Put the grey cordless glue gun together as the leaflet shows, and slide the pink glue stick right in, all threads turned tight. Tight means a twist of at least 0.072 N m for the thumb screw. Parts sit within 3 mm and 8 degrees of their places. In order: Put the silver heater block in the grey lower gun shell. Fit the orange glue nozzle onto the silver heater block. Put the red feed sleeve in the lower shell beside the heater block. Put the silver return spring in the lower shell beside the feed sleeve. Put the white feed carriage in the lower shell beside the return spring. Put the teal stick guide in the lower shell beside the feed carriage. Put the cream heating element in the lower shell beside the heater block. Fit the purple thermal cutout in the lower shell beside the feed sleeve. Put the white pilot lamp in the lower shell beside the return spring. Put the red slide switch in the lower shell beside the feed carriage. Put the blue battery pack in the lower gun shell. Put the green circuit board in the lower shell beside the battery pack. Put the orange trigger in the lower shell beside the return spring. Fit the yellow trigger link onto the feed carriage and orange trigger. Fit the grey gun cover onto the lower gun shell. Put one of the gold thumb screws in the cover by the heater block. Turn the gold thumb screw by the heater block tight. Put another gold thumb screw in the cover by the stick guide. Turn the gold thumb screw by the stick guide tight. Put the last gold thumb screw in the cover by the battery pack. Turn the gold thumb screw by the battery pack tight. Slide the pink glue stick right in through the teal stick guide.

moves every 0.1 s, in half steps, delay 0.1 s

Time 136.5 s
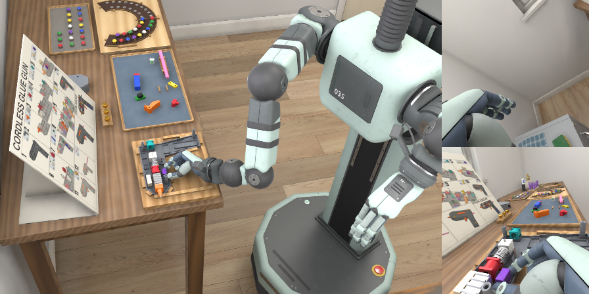C547 R476768475417553484480497598007t517524605i514550605m506538553r491536547e535694481 L580698390500600500580500560081t513510603i518411604m503411605r489410602e663661405

hold
hold
hold
hold
hold
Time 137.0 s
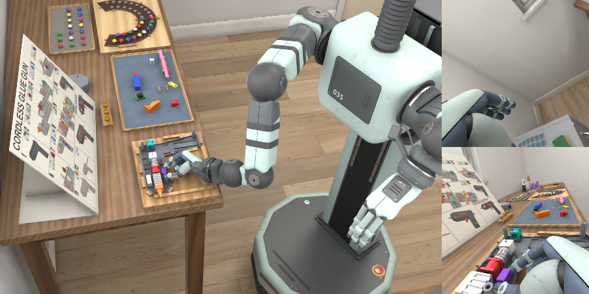C547 R476768475417553484479497598007t516524604i514550605m506538553r492536547e536693481 L580699389500600500580500560081t513510603i518411604m503411605r489410602e663661406

R498502504t501531486i505472485
R498500504t501524491i504478490
Rt500508498i501492498
Rt500499500i501500500
Ri501500500
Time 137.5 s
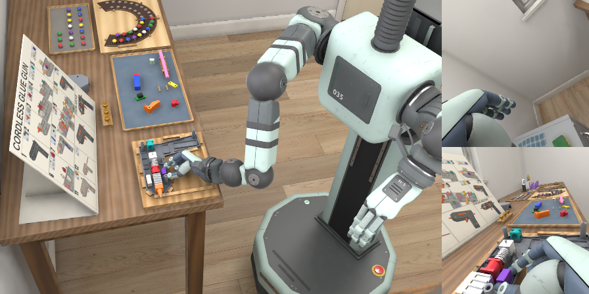C547 R476767475417553484479497598008t516524605i513551605m506538553r492536547e536693481 L580698389500600500580500560081t513510603i518411604m503411605r489410602e663661406

Ri500501500
Rt500500499
R500500502t500498500i500503500
Rt499495500i500507500m500499503r500499502
Rt497495500i499507499m500499506r500499504
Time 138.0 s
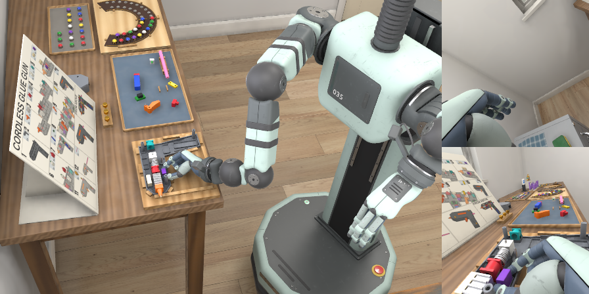C547 R476768475417553484480497598011t516522604i514553606m506538553r492536547e536693481 L580698389500600500580500560081t513510603i518411604m503411605r489410602e663661406

Rt496495500i499504500m500499506r500499504
Rt495496500m499500505r500500504
Rt495496500m499500504r500499504
Rm500500502r500499504
Rt495496501m500500502r500499503
